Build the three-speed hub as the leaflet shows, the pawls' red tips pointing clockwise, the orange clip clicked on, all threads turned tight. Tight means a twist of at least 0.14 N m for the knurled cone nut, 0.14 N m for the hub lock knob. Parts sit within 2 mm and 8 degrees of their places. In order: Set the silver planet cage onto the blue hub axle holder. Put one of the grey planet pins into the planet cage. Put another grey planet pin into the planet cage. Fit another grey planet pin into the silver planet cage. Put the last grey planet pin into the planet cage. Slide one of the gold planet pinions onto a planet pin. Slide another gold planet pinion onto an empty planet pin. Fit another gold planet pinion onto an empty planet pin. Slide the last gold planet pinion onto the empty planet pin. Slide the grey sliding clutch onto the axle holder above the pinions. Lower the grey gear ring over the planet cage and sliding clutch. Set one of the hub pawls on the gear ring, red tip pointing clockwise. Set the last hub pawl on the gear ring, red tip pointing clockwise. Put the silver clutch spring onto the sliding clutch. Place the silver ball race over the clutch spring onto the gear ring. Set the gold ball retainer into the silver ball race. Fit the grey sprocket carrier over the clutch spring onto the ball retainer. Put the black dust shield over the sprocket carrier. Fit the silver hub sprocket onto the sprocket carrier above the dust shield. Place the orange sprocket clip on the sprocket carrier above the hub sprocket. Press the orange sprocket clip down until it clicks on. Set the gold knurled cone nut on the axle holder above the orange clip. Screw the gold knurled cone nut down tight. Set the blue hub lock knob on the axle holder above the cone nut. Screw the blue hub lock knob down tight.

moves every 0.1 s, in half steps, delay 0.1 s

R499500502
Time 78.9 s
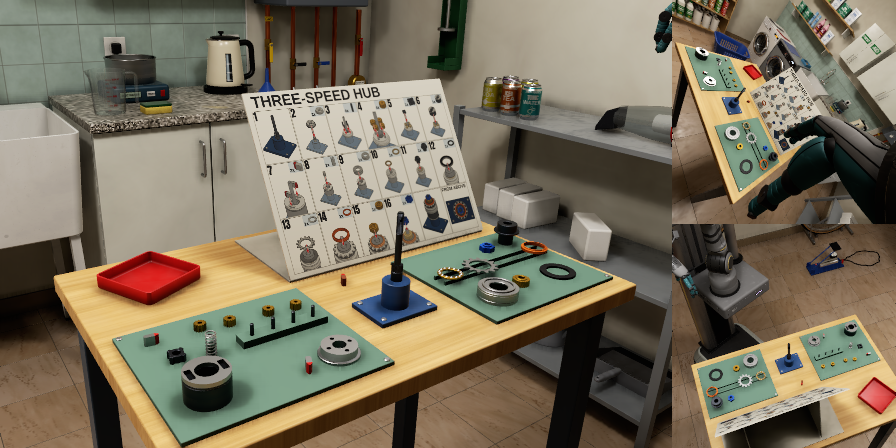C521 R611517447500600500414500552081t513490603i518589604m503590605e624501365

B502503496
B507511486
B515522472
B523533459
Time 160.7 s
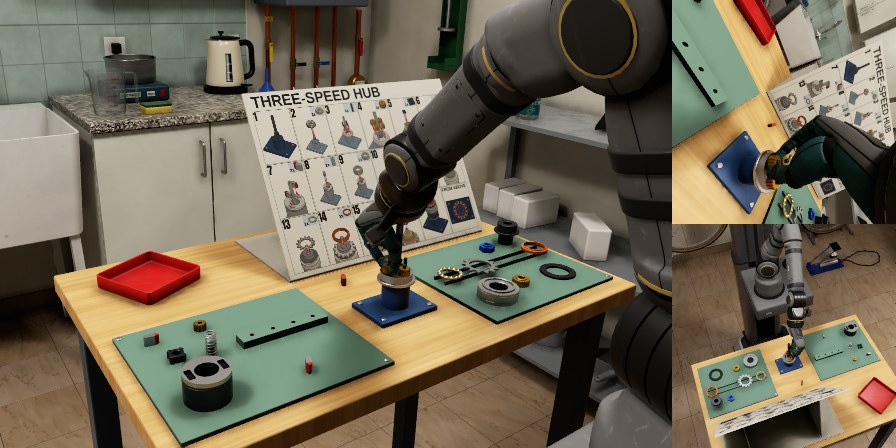C521 R518590445529594519443500582004t513527604i513550606m505537557e546505353

hold
hold
Rt501504499i500497499
Rt500501500i500499500
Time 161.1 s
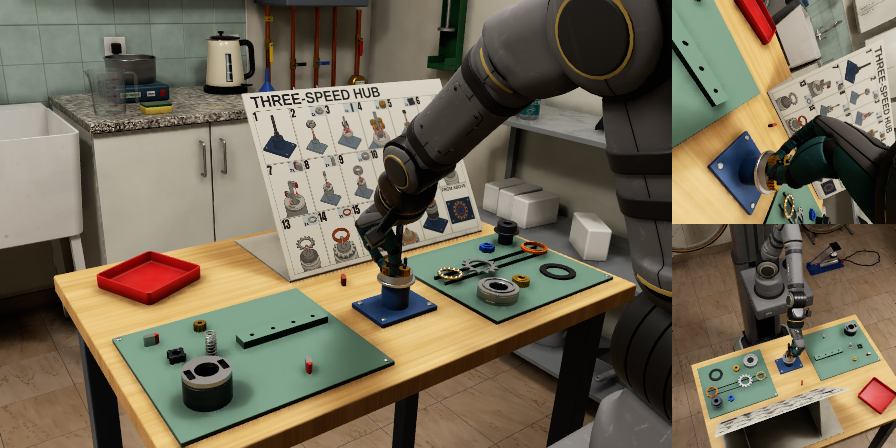C521 R518591445529594519443500582004t513526604i513550606m505537557e546505353

Rt500499500i500501500
Rt500498500i500501500
Rt500498500i500502500
Rt500498500i500503500
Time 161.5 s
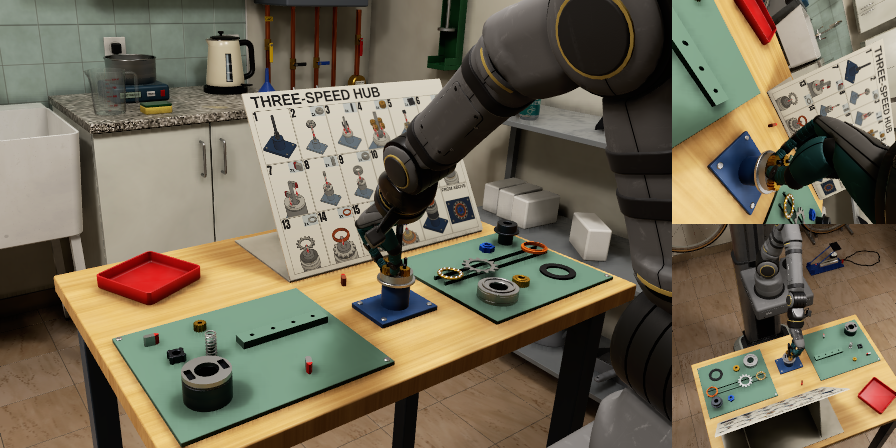C521 R518591445529594519443500582007t513524604i513552606m505537557e546505353

Rt500495500i500507500m500500501
Rt500497500i499505500m500500502
Rt500499500m500500504
Rm500499503
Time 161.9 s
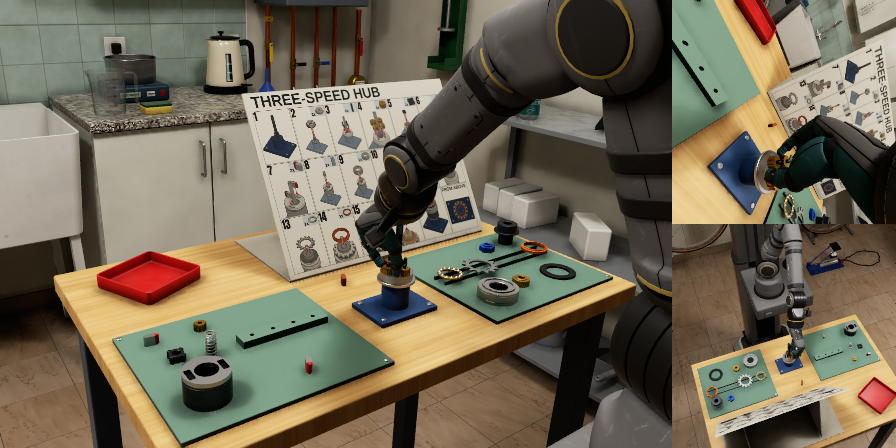C521 R518591445529594519443500582013t512521605i513557606m505537558e546505353

R500498500499500502500i500500499m500500502
R493484496497500503500m500500502
R480472493496500505500
R452470485494500510500
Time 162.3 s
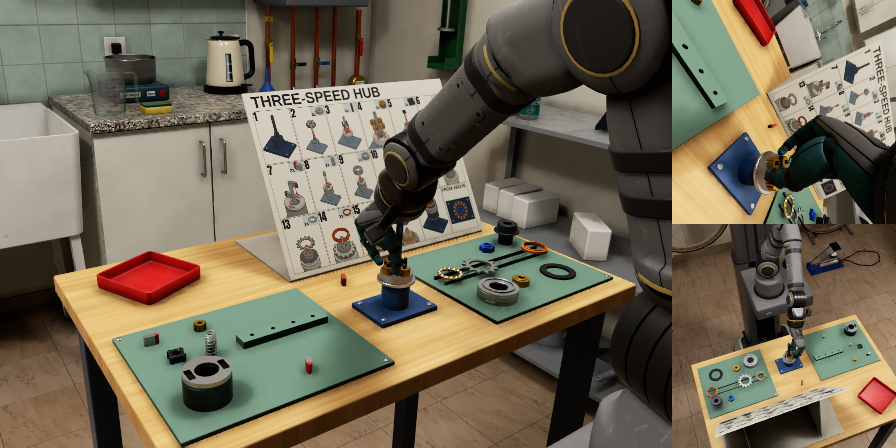C521 R516589444527594518443500582012t513522605i513557605m505536562e547504353

R426478479490500515500
R399496474486500520500
R384510472485500524500
R377522471482500527500
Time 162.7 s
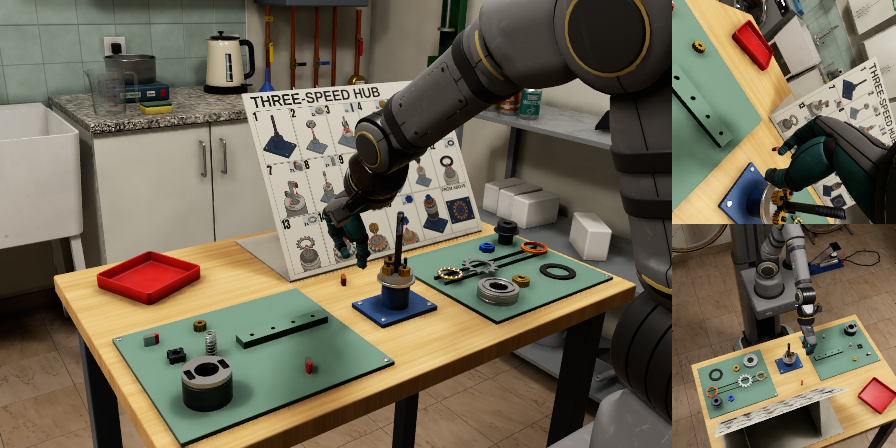C521 R503587440519597513443500582012t513522605i513557605m505536562e547505353

R376528470481500528500
R376530470481500528500
R376532470481500528500
R380534471482500527500
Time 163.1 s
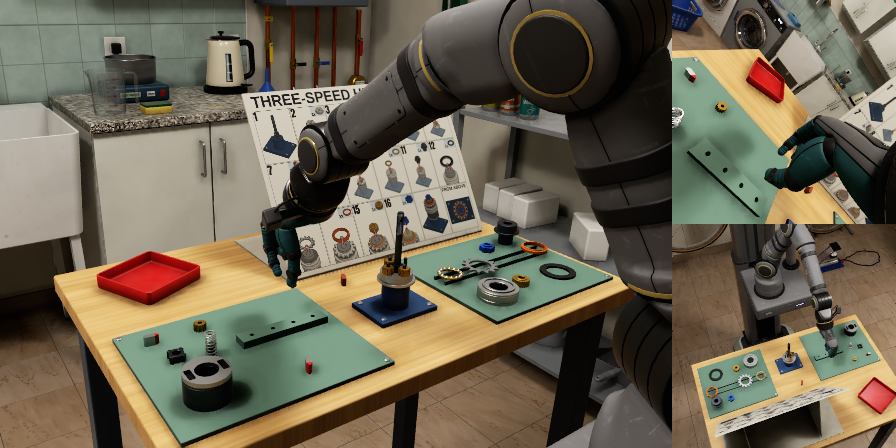C521 R478592434501600500444501583012t513522605i513557605m505536562e537510358

R389536473485500524500
R410534479489500519500
R435532484491500516500
R465520491
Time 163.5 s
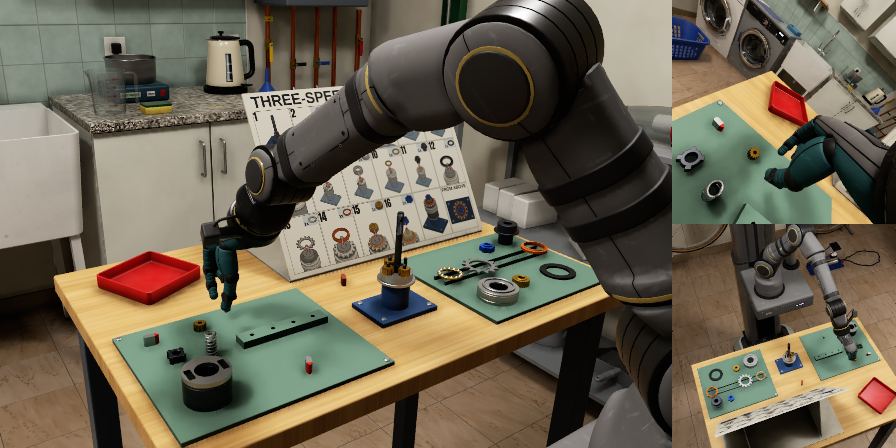C521 R462598429490599493444501583012t513522605i513557605m505536562e531514361

hold
R497502500
hold
hold
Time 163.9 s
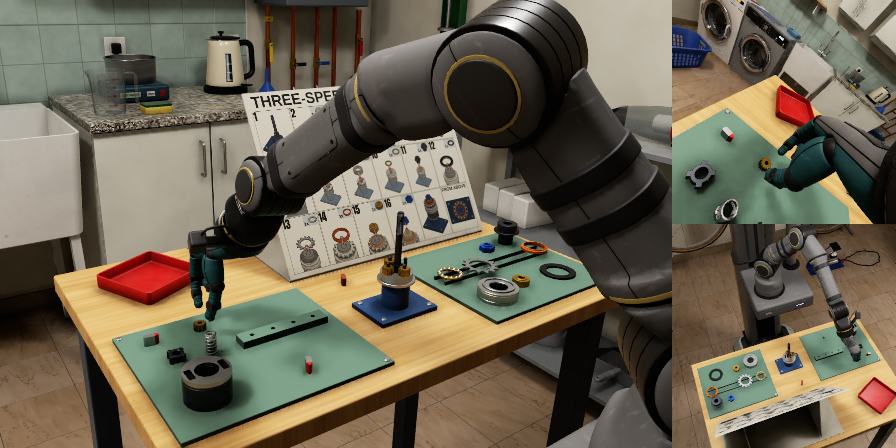C521 R458600428487599491444500583012t513522605i513557605m505536562e529516363

R497508497
R494518495
R494526495
R496524499
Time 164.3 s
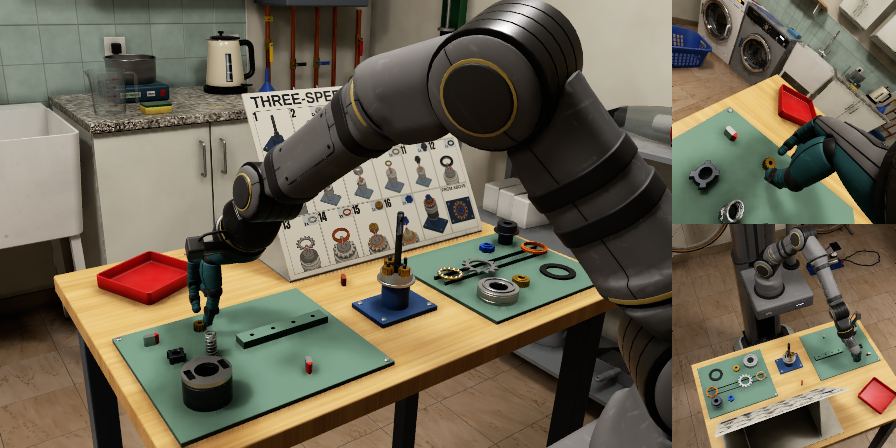C521 R458602428487599491443500582012t513522605i513557605m505536562e528516363

R498516499
hold
hold
R502500501
